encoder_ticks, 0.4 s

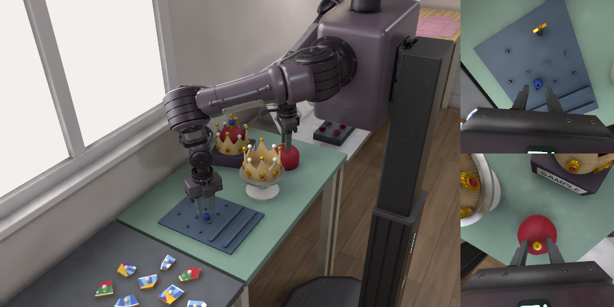R joints 83 43 -124 111 -55 -18 -71, 360 -185 95, 1 0 -100, 70 -71 0, 38. L joints 79 44 -124 93 -49 -10 -73, 424 243 55, 0 0 -100, -52 -86 0, 34. Torso joints 857. Base. Camera -296 1084 966, 49 -68 -54, -83 -56 -5
2993,2538,641,3306,1426,1844,1235,38,2952,2545,642,3108,1487,1933,1218,34,857,0,0,2048

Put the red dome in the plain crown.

2993,2536,642,3306,1424,1845,1238,32,2952,2545,642,3108,1487,1933,1217,34,857,0,0,2048
